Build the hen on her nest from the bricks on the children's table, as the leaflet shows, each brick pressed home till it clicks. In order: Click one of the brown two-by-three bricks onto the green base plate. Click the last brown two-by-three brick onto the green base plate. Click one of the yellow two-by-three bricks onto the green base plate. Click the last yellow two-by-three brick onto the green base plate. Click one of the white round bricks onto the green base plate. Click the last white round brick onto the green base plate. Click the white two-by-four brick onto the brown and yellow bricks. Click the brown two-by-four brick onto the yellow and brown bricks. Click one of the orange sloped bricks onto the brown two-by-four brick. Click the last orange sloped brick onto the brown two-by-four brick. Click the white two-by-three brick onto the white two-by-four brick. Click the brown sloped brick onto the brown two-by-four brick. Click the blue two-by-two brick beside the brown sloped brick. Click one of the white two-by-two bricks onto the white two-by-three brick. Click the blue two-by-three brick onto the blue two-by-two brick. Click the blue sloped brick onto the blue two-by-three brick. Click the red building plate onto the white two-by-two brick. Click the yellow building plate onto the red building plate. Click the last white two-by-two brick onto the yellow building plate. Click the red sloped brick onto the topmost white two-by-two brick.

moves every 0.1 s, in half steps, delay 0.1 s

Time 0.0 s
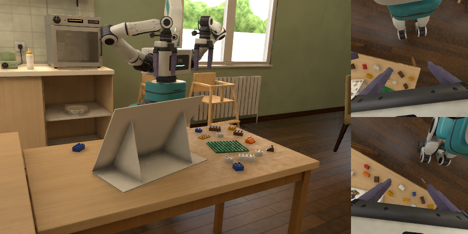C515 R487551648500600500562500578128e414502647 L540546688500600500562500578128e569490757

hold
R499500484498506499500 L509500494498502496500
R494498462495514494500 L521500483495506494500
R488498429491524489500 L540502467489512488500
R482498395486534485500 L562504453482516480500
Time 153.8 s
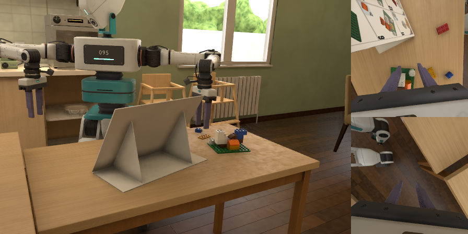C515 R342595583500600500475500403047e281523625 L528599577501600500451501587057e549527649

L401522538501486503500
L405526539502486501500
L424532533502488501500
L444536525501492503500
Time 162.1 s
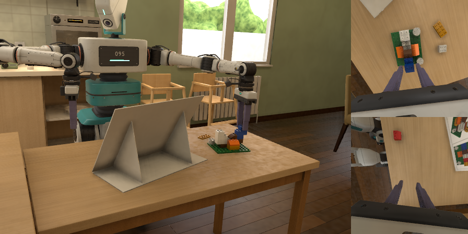C515 R398595548500600500527500404047e323523554 L580598580501600500474500597046e545533647

L460456509501514503500
L425462514500526500500
L404488519500530500500
L393512521502534501500
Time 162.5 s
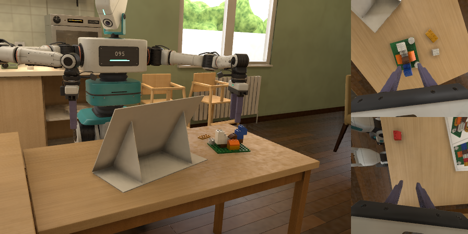C515 R397595548500600500527500404047e323523554 L565590582501600499490501600056e548531656

L389524520502536501500
L389526520501536503500
L390526522501536503500
L390526522501536503500
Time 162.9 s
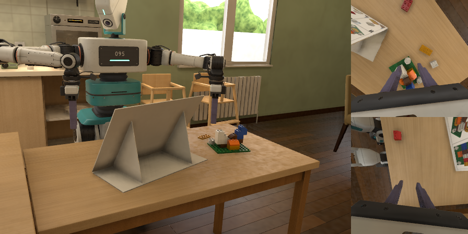C515 R397595548500600500527500404047e323523554 L541596587501600499518500598056e549534662

L389526520502536501500
L389526520502536501500e496508485
L389526520501536503500e495510482
L389524520501536503500e492514473
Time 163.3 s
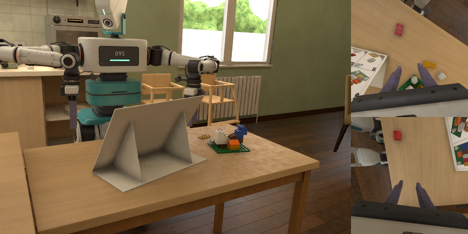C515 R397595548500600500527500404047e323523554 L517601591501600499545500590056e548537660

L392526520501534503500e487518462
L397526519501534503500e485518458
L413524517502528501500
L432522514500522500500
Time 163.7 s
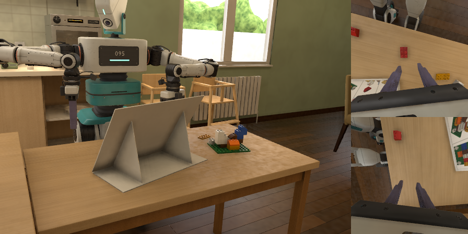C515 R397595548500600500527500404047e323523554 L494606595500600500565500576056e545541650

L455522508501516503500
L476518503501508503500
L492510502
hold
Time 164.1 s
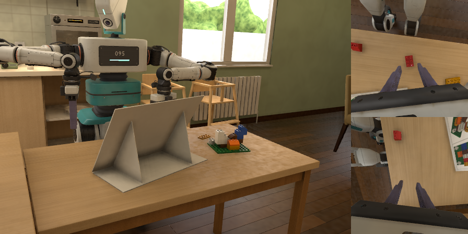C515 R398595548500600500527500404047e323523554 L488610597500600500571500571056e544543647

L500500500
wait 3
L502516501
L501532503
L501540503498502499500
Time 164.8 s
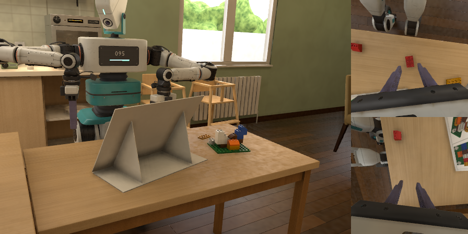C515 R397595548500600500527500404047e323523554 L488613597499600500571500571056e544545648

L501544503
L500534500500500500500
L500520500500500500460
L500510500500500500460
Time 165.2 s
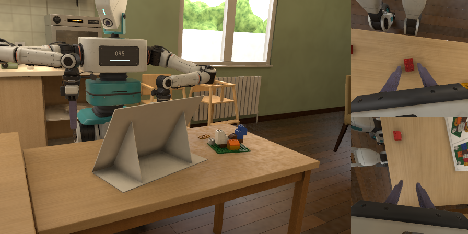C515 R397595548500600500527500404047e323523554 L488621597500600500571500570056e543548648

L500504500500500500460
hold
L500498500500500500460
L500498500500500500467
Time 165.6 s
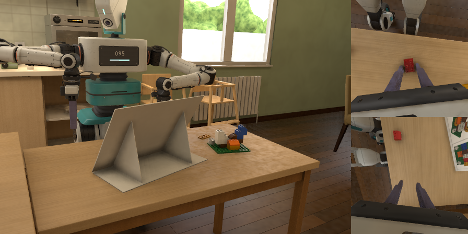C515 R397595548500600500527500404047e323523554 L488622597500600500571500570031e543548648

L500496500
L506482499500496500500
L516464494500492500500
L547452481500480500500
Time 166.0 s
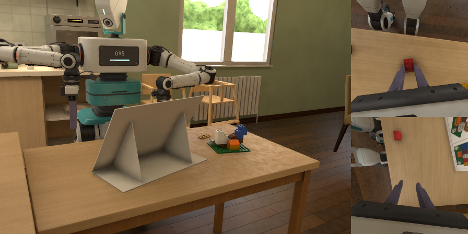C515 R397595548500600500527500404047e323523554 L489619597500600500570500572031e544546649

L576448470500464500500
L594452465502456501500
L601460463501454498500
L602466461501454498500
